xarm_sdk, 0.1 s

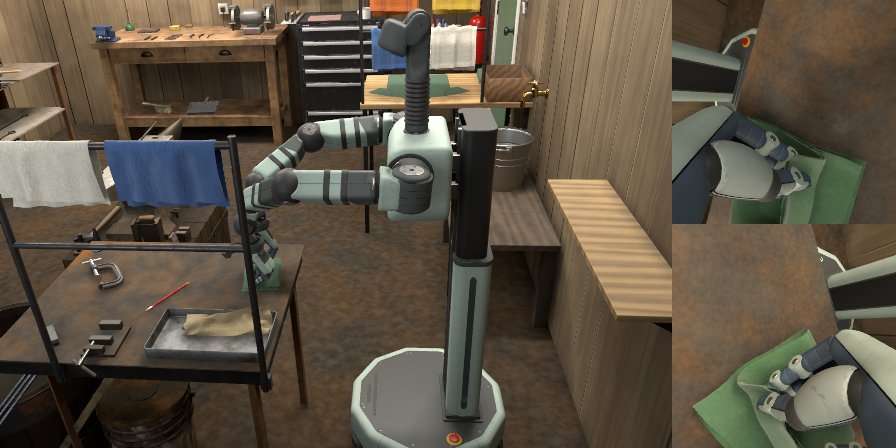R 536 -44 749, 42 29 -86, -86 -19 -48, 0, tips 13 32 105, 18 42 105, 4 41 106, -11 38 103. L 527 56 750, 41 -29 -86, 85 -21 48, 0, tips 13 -32 106, 18 -44 106, 4 -41 106, -11 -39 103. Base. Camera 105 1494 1724, 10 -87 -47, -99 -9 -4
right.set_servo_cartesian([536.3, -44.5, 749.4, -151.1, 9.6, -72.1])
right.set_gripper_position(0)
right.move_thumb(13.4, 31.7, 104.9)
right.move_index(18.2, 42.2, 105.5)
right.move_middle(3.5, 40.7, 105.7)
right.move_ring(-10.5, 38.4, 102.6)
left.set_servo_cartesian([526.6, 55.7, 750.1, 151.2, 9.4, 70.8])
left.set_gripper_position(0)
left.move_thumb(12.5, -31.7, 105.8)
left.move_index(18.5, -43.5, 105.9)
left.move_middle(4.0, -41.0, 105.9)
left.move_ring(-10.6, -38.6, 102.5)
base.move(0.0, 0.0, 0.0)

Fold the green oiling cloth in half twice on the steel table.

right.set_servo_cartesian([536.1, -43.3, 751.6, -151.1, 9.5, -72.2])
right.move_thumb(16.0, 61.7, 89.5)
right.move_index(15.4, 23.4, 95.6)
right.move_middle(4.3, 31.4, 100.4)
right.move_ring(-10.5, 38.3, 102.6)
left.set_servo_cartesian([525.1, 59.0, 752.3, 151.2, 9.4, 70.9])
left.set_gripper_position(1)
left.move_thumb(16.2, -64.9, 89.2)
left.move_index(15.5, -23.7, 96.0)
left.move_middle(4.1, -31.4, 100.5)
left.move_ring(-10.6, -38.8, 102.5)
base.move(0.0, -0.2, 0.0)
